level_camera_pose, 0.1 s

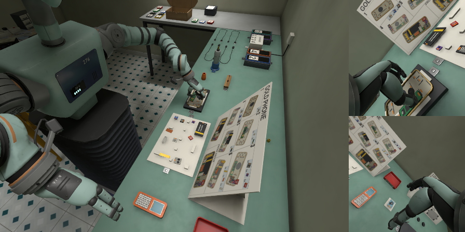R -164 361 100, 0 100 0, 93 0 -38, 81, tips 13 -10 103, 18 89 104, 3 90 105. L 99 589 663, 0 100 0, -89 0 45, 20, tips 14 -17 91, 14 -62 91, 5 -37 62. Base. Camera 629, -2 74 68, 100 2 0
R459590275500600500593500462081t500500500i500500500m500500500 L525647416500600500411500545020t500500500i500500500m500500500 B500500500

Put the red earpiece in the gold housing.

L522647401500600500414500550022t500501500i500499500
